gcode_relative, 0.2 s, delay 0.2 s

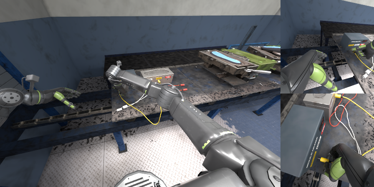R 647 -7 34, 49 45 -75, -8 -83 -56, 2, tips 18 34 106, 19 57 108, 6 45 63, -10 43 56, -22 42 51. L 547 226 102, -5 -67 -74, -100 -3 9, 96, tips 15 12 123, 21 -106 124, 4 -106 125, -13 -107 122, -28 -104 102. Base. Camera 102 -18 474, 72 -20 -67, -27 -96 0

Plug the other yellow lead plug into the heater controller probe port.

T1 G91 G1 X1.8 Y1.3 Z0.4 A0.0 B0.0 C0.0 S0.0
